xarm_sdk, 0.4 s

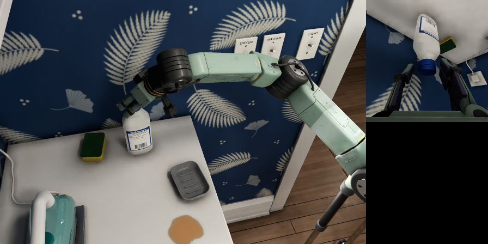R 819 -325 212, 37 -49 -79, 79 61 0, 59. Camera 835 350 848, -15 -66 -73, -98 22 0
arm.set_servo_cartesian([819.4, -324.6, 211.5, -179.9, 37.8, 127.7])
arm.set_gripper_position(421)

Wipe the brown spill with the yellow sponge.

arm.set_servo_cartesian([819.6, -323.6, 214.3, -179.9, 37.7, 127.7])
arm.set_gripper_position(440)
